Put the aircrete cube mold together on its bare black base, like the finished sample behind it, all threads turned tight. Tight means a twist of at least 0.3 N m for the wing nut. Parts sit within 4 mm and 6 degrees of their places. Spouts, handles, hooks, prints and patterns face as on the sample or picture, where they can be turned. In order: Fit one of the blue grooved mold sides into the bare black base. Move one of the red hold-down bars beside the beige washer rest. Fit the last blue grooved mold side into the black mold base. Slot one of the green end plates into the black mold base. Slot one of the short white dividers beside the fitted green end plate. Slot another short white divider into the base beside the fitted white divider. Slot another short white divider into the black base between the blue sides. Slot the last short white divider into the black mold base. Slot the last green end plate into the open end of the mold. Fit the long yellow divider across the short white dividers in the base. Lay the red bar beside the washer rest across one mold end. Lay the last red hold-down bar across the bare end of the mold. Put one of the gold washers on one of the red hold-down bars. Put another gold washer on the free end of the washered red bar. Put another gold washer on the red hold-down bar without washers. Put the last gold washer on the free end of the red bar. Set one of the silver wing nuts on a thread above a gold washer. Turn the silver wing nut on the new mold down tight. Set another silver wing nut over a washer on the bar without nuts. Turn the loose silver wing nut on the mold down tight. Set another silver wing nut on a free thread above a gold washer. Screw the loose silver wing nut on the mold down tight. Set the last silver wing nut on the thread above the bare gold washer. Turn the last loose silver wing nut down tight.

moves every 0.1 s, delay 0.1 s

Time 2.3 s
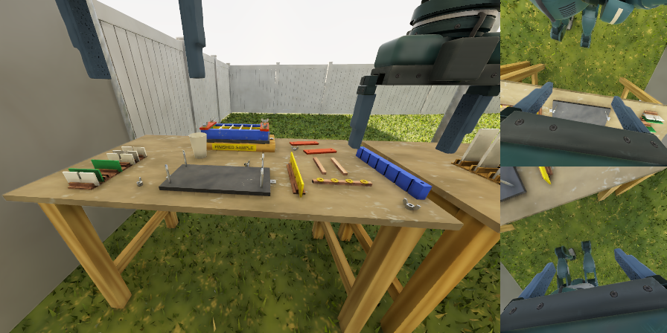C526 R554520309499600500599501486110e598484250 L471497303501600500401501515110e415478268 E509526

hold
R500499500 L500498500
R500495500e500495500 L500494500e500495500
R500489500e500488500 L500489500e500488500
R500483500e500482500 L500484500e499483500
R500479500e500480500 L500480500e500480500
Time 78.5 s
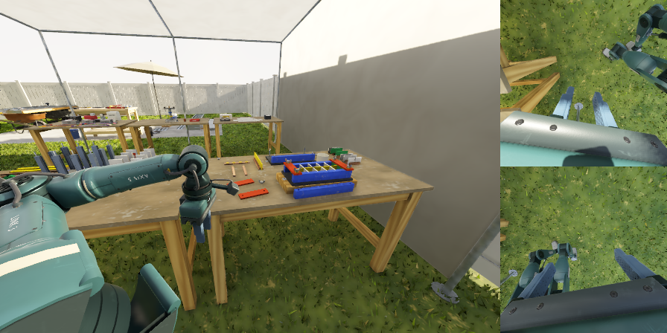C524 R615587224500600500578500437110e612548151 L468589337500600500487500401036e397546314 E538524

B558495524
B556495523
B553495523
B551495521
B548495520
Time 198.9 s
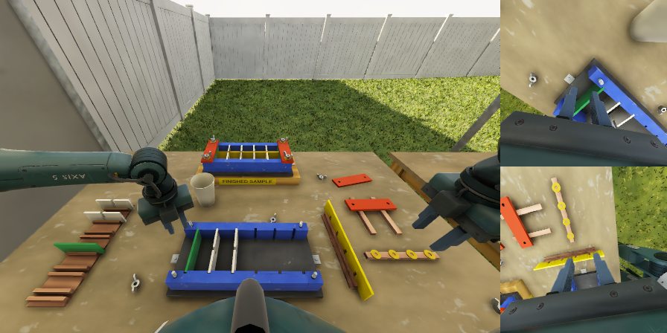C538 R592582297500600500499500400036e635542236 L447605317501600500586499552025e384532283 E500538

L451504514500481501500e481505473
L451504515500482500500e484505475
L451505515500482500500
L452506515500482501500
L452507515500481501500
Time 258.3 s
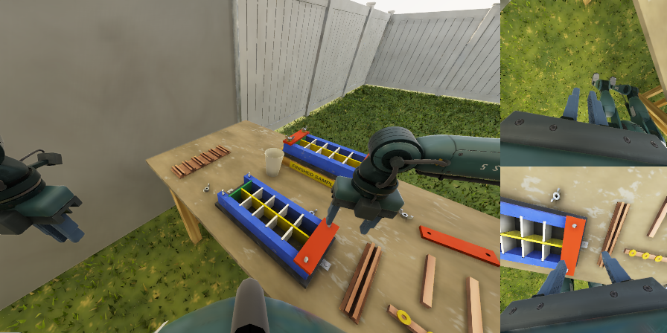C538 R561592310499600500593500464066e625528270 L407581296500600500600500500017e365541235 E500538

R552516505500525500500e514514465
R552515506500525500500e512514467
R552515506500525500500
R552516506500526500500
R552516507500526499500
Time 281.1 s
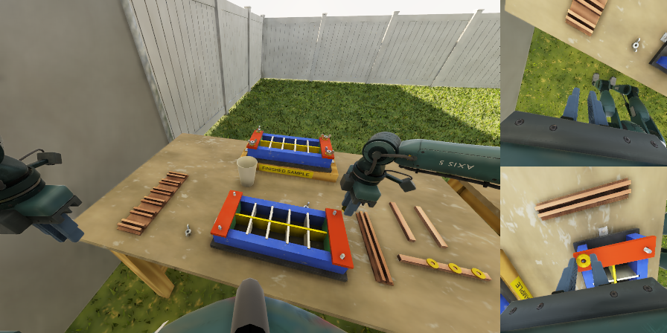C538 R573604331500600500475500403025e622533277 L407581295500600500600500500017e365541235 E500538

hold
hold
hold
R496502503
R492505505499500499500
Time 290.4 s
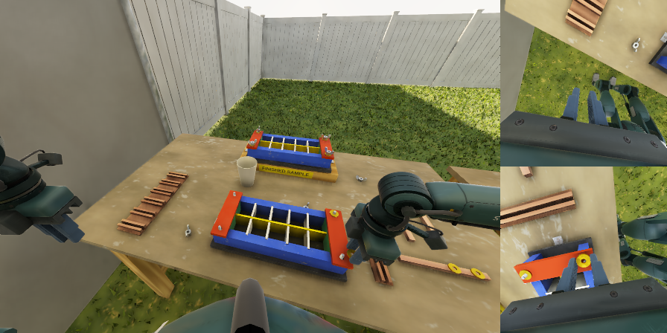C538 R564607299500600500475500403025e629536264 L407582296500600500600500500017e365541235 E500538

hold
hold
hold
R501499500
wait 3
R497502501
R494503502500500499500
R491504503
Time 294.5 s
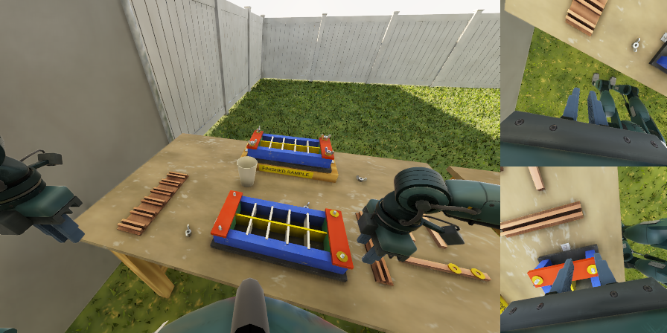C538 R575606300501600500475500403039e632538254 L407582296500600500600500500017e365541235 E500538

R553511501
R553513500
R554515500
R553516500e498507477
R553516500e499507482
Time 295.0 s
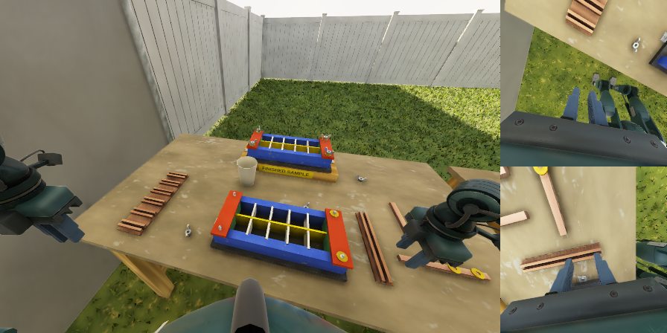C538 R604612300500600500475500403039e635542233 L407582296500600500600500500017e365541235 E500538

R553515501e499505487
R554514500
R554514500
R550512500
R544511500
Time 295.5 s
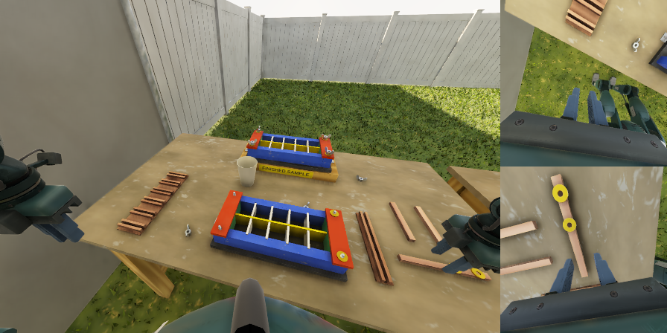C538 R633620299500600499475499403039e635544228 L407581296500600500600500500017e365541235 E500538

R530511500
R516510500
R506506500
hold
hold
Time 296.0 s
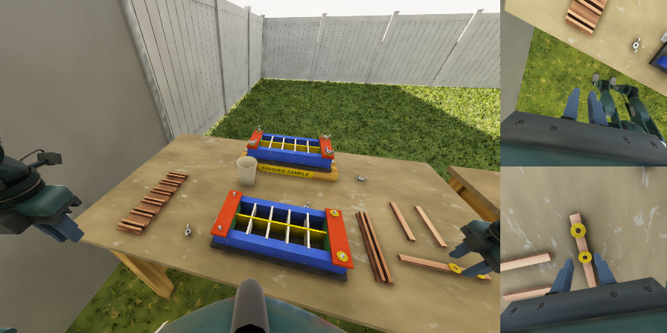C538 R647625299500600499475499403039e635543230 L407581295500600500600500500017e365541235 E500538

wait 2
R499504500501500500500
R498508499501499500500
R498511499
R499510500
R500506500
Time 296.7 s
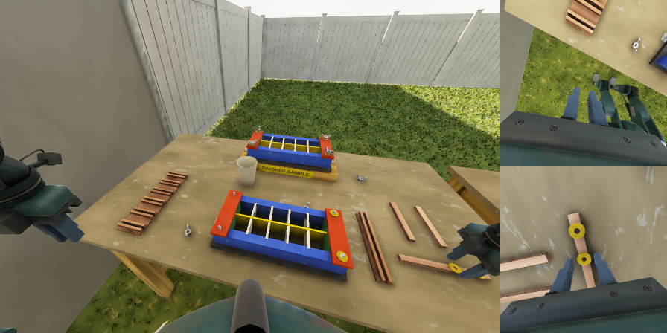C538 R647628299500600500476500403039e635543231 L407581296500600500600500500017e365541235 E500538

hold
hold
R499500500500500500461
hold
hold
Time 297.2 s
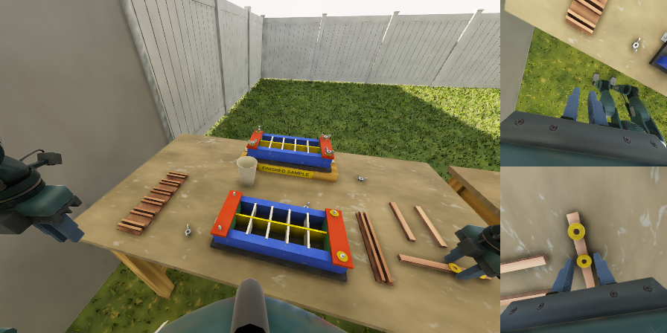C538 R646630299500600500476500403033e635543231 L407581295500600500600500500017e365541235 E500538

hold
R501499500
R501493500
R498486501
R486480505
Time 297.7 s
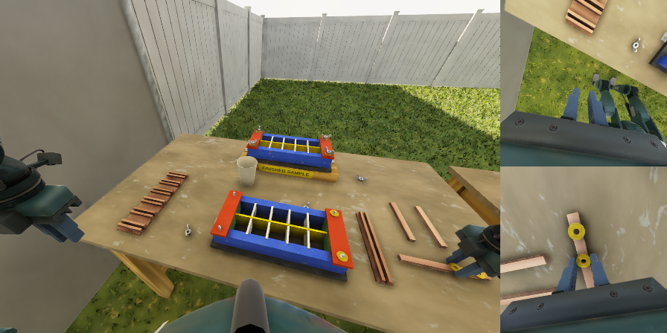C538 R647628299500600500476500403025e635543231 L407581295500600500600500500017e365541235 E500538

R472478509
R460480513
R453483516
R449485517
R448485517499500501500
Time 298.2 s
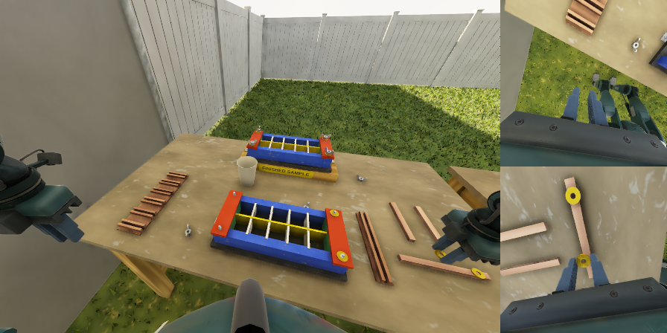C538 R631618305501600501476501403025e635543232 L407581296500600500600500500017e365541235 E500538

R448485517
R449486518
R449487517e495489536 Le500500501
R449487518
R449487518500500500500
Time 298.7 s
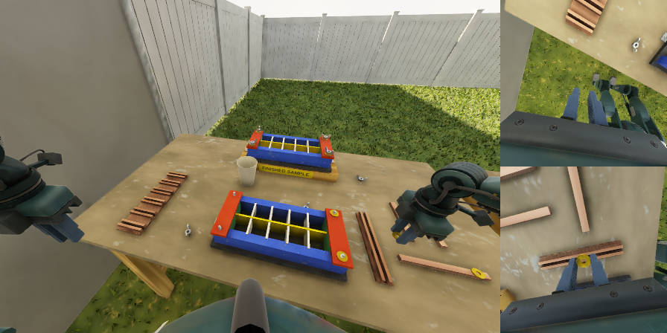C538 R602611314500600500476500403025e634540248 L407581295500600500600500500017e365541235 E500538

R448490517
R449490518
R448491518e478487544
R448494518500500500500
R448496519
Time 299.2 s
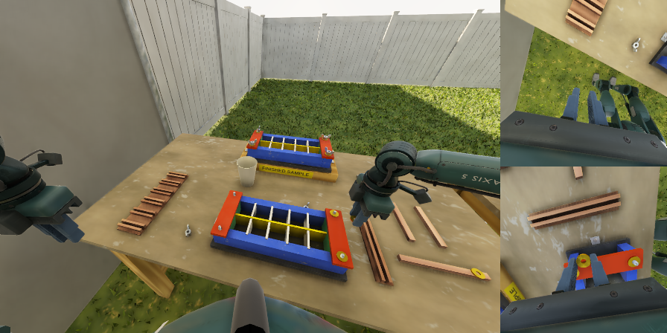C538 R574605324500600500476500403025e625533271 L407581295500600500600500500017e365541235 E500538

R448499519
R448501519
R447501519
R448502519
R448502519e455499531
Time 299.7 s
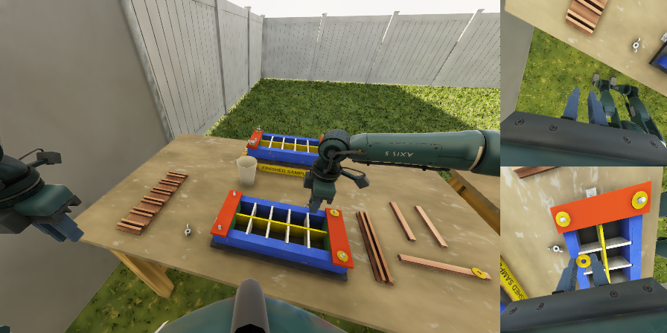C538 R545604334500600500476500403025e606530294 L407581295500600500600500500017e365541235 E500538

R448502519
R447501519501500500500
R447501519
R447500519
R448500519
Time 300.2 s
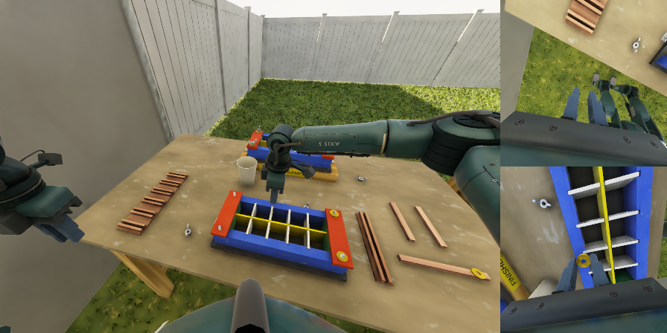C538 R517605344500600500476500403025e580532308 L407582295500600500600500500017e365541235 E500538

R451500518
R456500517
R470502512
R484504507
R495504503
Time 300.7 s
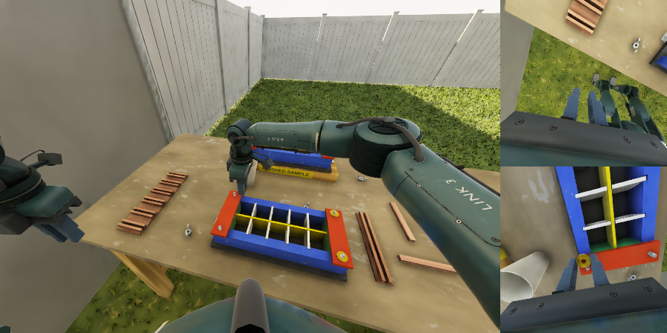C538 R493606353500600499476499403025e554537312 L407582295500600500600500500017e365541235 E500538

hold
R500500500
hold
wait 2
R497501501
R493502501
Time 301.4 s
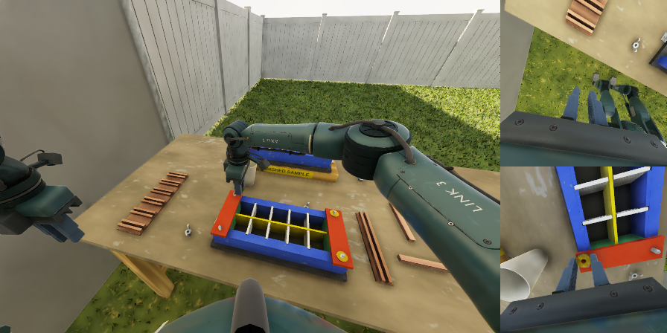C538 R491607353500600500476500403025e552537311 L407581295500600500600500500017e365541235 E500538

R489504501500500499500
R487505502
R490505501
R494505501
R499504501
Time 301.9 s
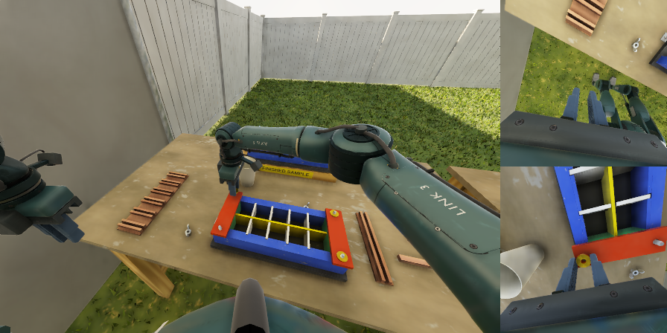C538 R486609354501600499476500403025e546539311 L407582295500600500600500500017e365541235 E500538

R500503499
R501502499
R501503499
hold
R500502501
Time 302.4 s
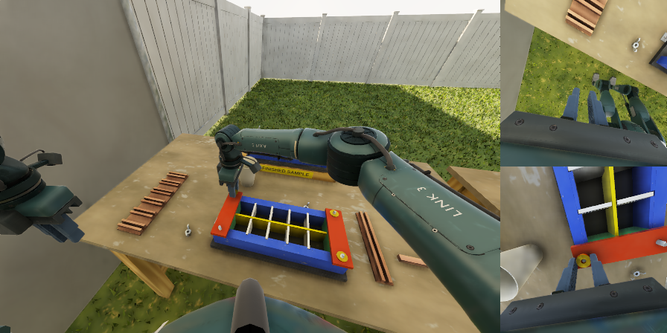C538 R486611354501600500476500403025e545540311 L407581295500600500600500500017e365541235 E500538

hold
hold
R500500500
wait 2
R500503500
R500505500
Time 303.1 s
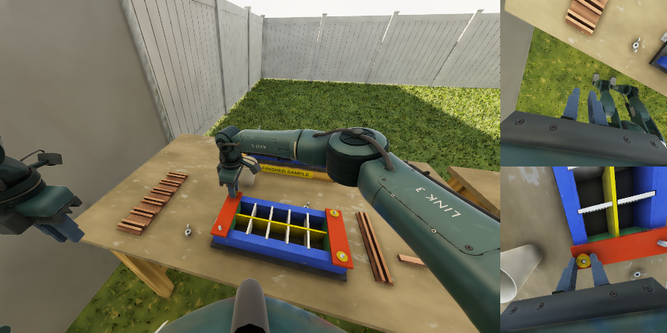C538 R486611354501600500476500403025e545541311 L407581295500600500600500500017e365541235 E500538

R500506500
R499504501
hold
hold
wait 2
R500501500500500500510
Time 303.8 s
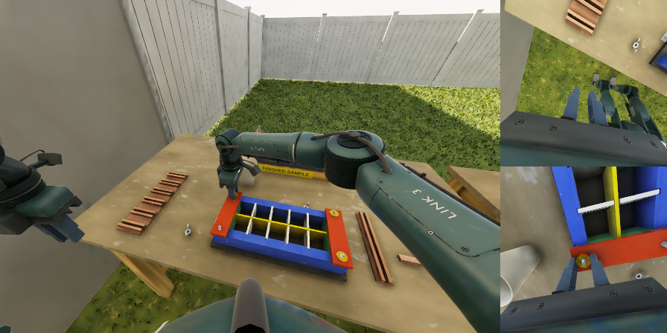C538 R486613354501600499476500403025e544542311 L407581296500600500600500500017e365541235 E500538

R500501500500500500509
hold
hold
R500497500
R500491500
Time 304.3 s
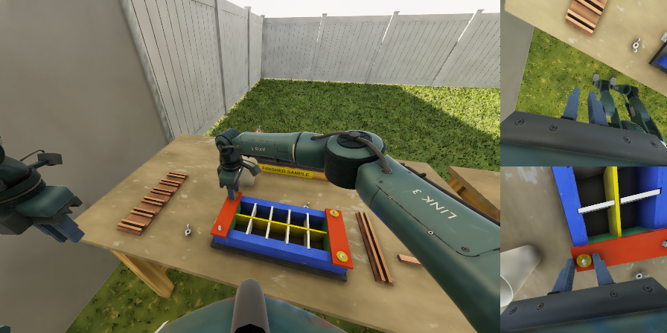C538 R486613354501600499476500403034e544542311 L407581295500600500600500500017e365541235 E500538

R506484498500500500504
R516481494
R530484490
R544492485
R552499482
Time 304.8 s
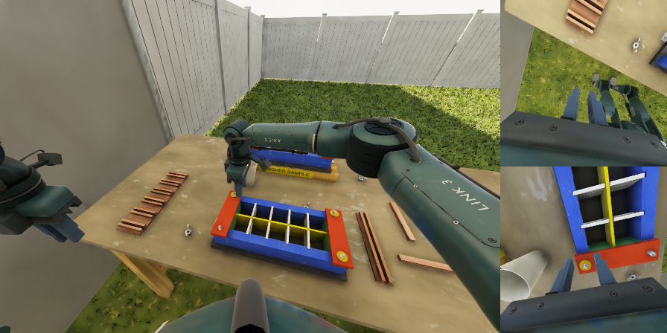C538 R494605351501600500476500403038e554537312 L407582295500600500600500500017e365541235 E500538

R554501481
R553501482500500501500
R553501482
R553500482
R553500482e546493477
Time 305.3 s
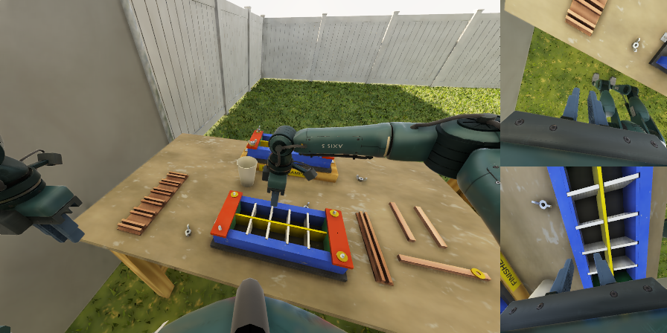C538 R523606341499600501476501403038e585533306 L407581295500600500600500500017e365541235 E500538

R552500482e544496474
R552499482e542498471
R552499482
R552499482
R552499482
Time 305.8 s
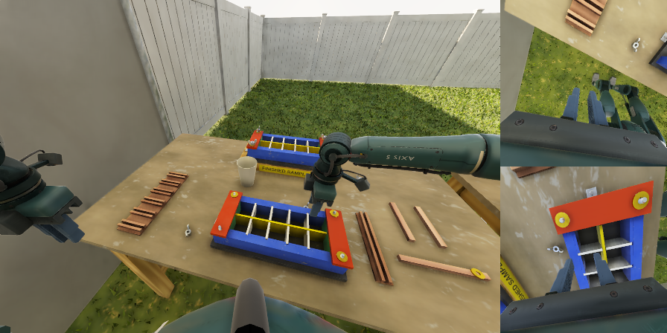C538 R551605332500600501476501403038e609531291 L407582295500600500600500500017e365541235 E500538

R552500483
R551501483
R551504483
R551507483
R552509483
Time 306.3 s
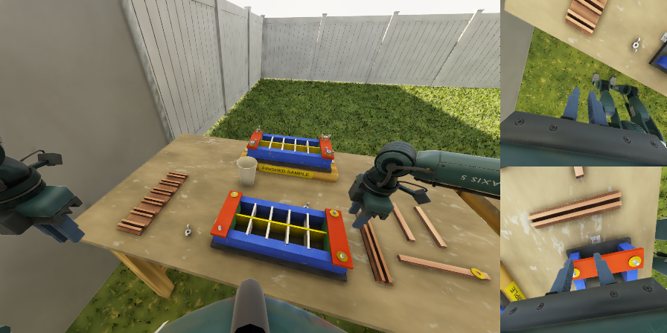C538 R580606322500600500476500403038e627535269 L407582295500600500600500500017e365541235 E500538

R551510484500500500500
R550511484
R550512484
R551512484
R551512484
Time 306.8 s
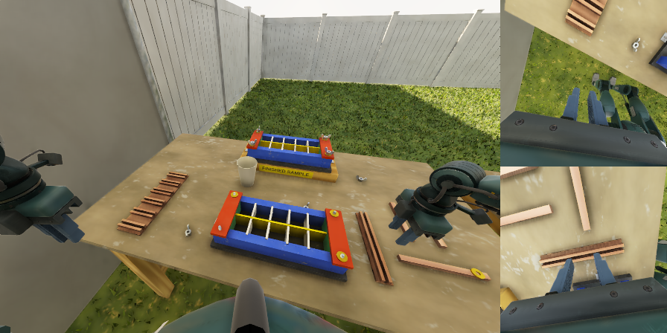C538 R608612313500600500476500403038e634540246 L407582295500600500600500500017e365541235 E500538

R551513484
R551512484
R551512484e499505480
R552512484e498505483
R552511484e499505488
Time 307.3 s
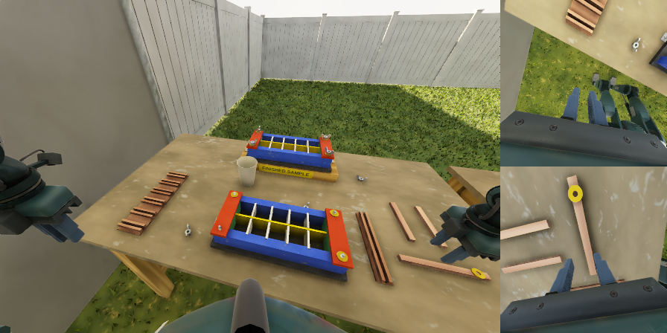C538 R636618304500600500476500403038e635542233 L407581295500600500600500500017e365541235 E500538

R549510485
R546511485
R536510488
R522510493
R509508498
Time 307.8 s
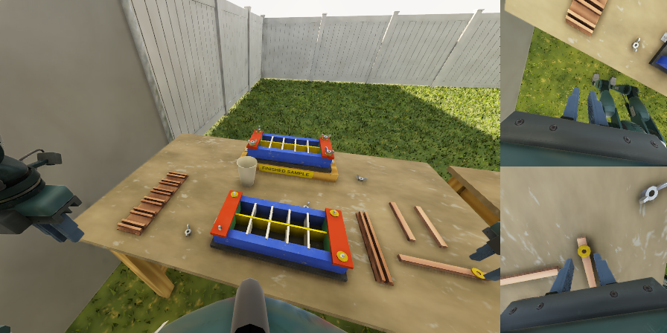C538 R659623296500600500476500403038e635544229 L407581295500600500600500500017e365541235 E500538

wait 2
R500500500
hold
R500502499
R499506498
R498510498
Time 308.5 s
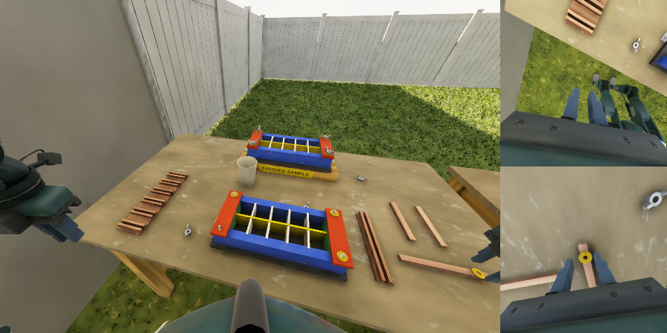C538 R660625296500600500476500403038e635543230 L407581295500600500600500500017e365541235 E500538

R498511499
R499508500
R500503500
hold
hold
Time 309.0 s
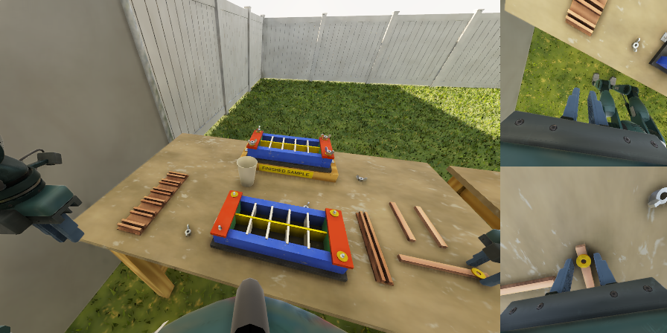C538 R659629295500600500476500403038e635543232 L407581295500600500600500500017e365541235 E500538

R500500500500500500462
hold
hold
hold
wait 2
R500497500
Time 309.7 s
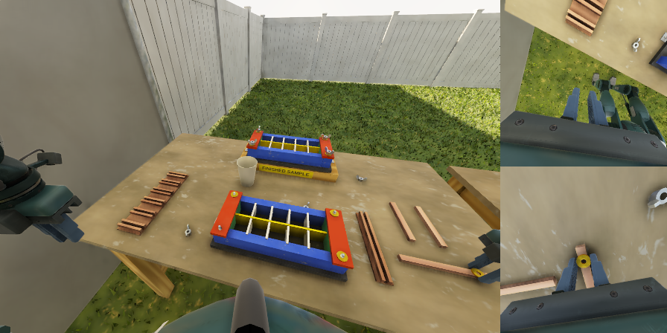C538 R659629295500600500476500403025e635543232 L407581295500600500600500500017e365541235 E500538

R500491500
R494485501
R481480502
R467480504
R455484506e498504491
